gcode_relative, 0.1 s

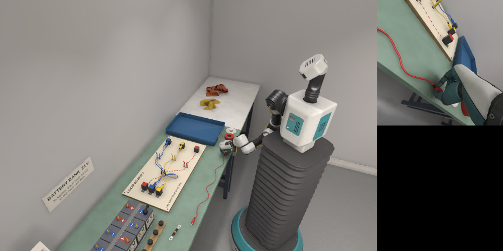R 190 -373 15, -25 -16 -96, 53 -85 0, 1, tips 15 35 124, 16 59 125, 6 44 69, -10 40 61, -21 39 55. Base. Camera 1113 569 1200, -44 -68 -58, -84 55 -1

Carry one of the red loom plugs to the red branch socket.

G91 G1 X0.0 Y0.0 Z0.0 A0.0 B0.0 C0.0 S0.0
M100 (middle) 0.0 0.0 -1.0
M100 (little) -0.9 1.0 -1.3
